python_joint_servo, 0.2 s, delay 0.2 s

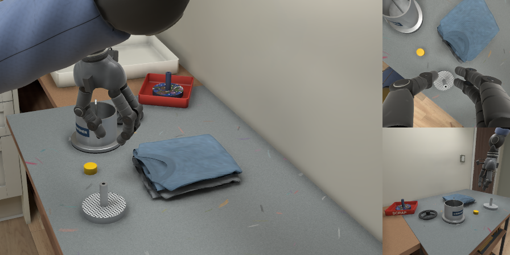R joints 148 55 -130 141 -77 17 -124, 528 -339 161, 16 -9 -98, 35 -93 14, 36, tips 0 -29 177, 15 29 178, -15 29 178. Torso joints 514. Camera -198 -1181 776, 67 57 -48, 67 -74 5
arm.servo_j([2.577, 0.964, -2.262, 2.459, -1.343, 0.292, -2.159])
arm.gripper.move(0.036)
arm.move_thumb(0.000, -0.029, 0.177)
arm.move_index(0.015, 0.029, 0.178)
arm.move_middle(-0.015, 0.029, 0.178)
torso.move(0.514)

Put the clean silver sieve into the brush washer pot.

arm.servo_j([2.586, 1.076, -2.325, 2.506, -1.401, 0.350, -2.274])
arm.gripper.move(0.035)
